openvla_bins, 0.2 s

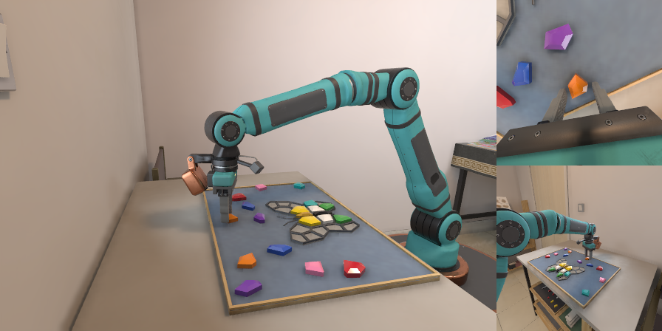R -57 126 789, 0 97 26, -8 26 -96, 48. Camera 355, 0 -97 -26

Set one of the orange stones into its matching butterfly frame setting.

128 129 128 128 128 128 111
